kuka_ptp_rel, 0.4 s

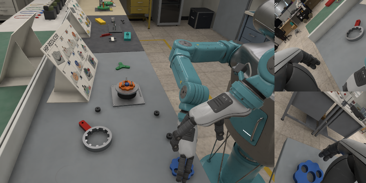R joints 114 -5 -94 77 83 -53 26, 522 182 885, 0 0 -100, 48 87 0, 93, tips 16 -7 124, 24 101 125, 7 102 125. L joints 125 52 -72 111 80 -97 57, 540 232 1061, 1 0 -100, -100 0 -1, 96, tips 15 12 123, 21 -106 124, 4 -106 125. Torso joints 156. Base. Camera 750 490 1409, -18 -79 -58, -98 19 3

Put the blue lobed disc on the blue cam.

R: PTP_REL {A1 -3.26, A2 0.02, A3 0.72, A4 0.18, A5 -3.62, A6 -0.29, A7 0.40}
R: GRIP(90.2)
R: SET_thumb({thumb_x -0.8, thumb_y 0.0, thumb_z 0.1})
R: SET_index({index_x -0.1, index_y -1.3, index_z 0.1})
R: SET_middle({middle_x -0.1, middle_y -2.1, middle_z 0.0})
L: PTP_REL {A1 -0.04, A2 0.04, A3 -0.01, A4 0.07, A5 -0.02, A6 0.02, A7 0.03}
